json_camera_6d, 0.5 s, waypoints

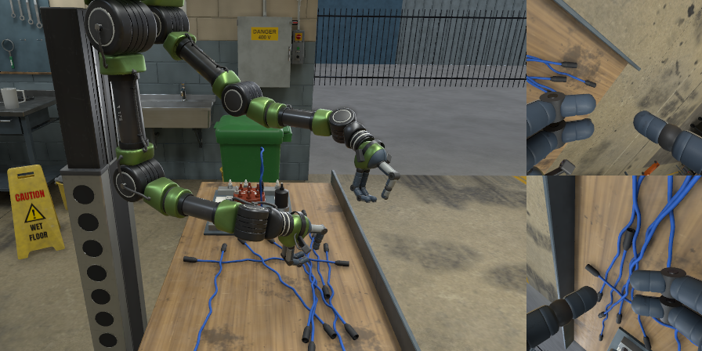R 128 209 1056, 45 64 62, -79 61 -6, 26, tips 0 -22 129, 12 21 130, -12 21 131. L 288 64 989, 13 97 -19, 53 -23 -82, 30, tips 0 24 130, 12 -23 131, -12 -23 131. Base. Camera 750, 1 -93 -36
{"right": {"position": [0.128, 0.209, 1.056], "rotation": [0.420, 0.464, -0.780, -0.791, 0.609, -0.064], "gripper": 0.026, "thumb": [0.000, -0.022, 0.129], "index": [0.012, 0.021, 0.130], "middle": [-0.012, 0.021, 0.131]}, "left": {"position": [0.288, 0.064, 0.989], "rotation": [0.839, -0.004, 0.544, 0.528, -0.234, -0.816], "gripper": 0.030, "thumb": [0.000, 0.024, 0.130], "index": [0.012, -0.023, 0.131], "middle": [-0.012, -0.023, 0.131]}, "base": [0.000, 0.000, 0.000]}

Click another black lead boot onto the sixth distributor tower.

{"right": {"position": [0.018, 0.209, 1.204], "rotation": [0.156, 0.566, -0.810, -0.825, 0.525, 0.207], "gripper": 0.026, "thumb": [0.000, -0.022, 0.129], "index": [0.012, 0.021, 0.130], "middle": [-0.012, 0.021, 0.131]}, "left": {"position": [0.288, 0.063, 0.990], "rotation": [0.839, -0.005, 0.544, 0.528, -0.234, -0.816], "gripper": 0.030, "thumb": [0.000, 0.025, 0.129], "index": [0.012, -0.023, 0.131], "middle": [-0.012, -0.023, 0.131]}, "base": [0.000, 0.000, 0.000]}
